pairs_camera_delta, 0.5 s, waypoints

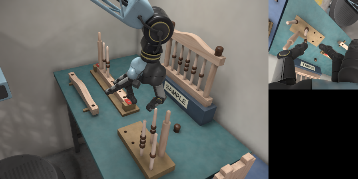R 27 44 763, -11 78 61, -88 -37 30, 37, tips 0 -31 176, 30 122 159, 0 29 178, -30 124 157. Base. Camera 758, 4 -81 -59

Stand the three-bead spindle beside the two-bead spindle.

position x=+12 y=+34 z=-20 rotation rx=-0.4 ry=+0.1 rz=-0.2 grip=-1 thumb thumb_x=+0 thumb_y=+0 thumb_z=+0 index index_x=+0 index_y=+4 index_z=-4 middle middle_x=+0 middle_y=+1 middle_z=+0 ring ring_x=+0 ring_y=+0 ring_z=+0 | base forward=+0 left=+0 turn_left=+0.0
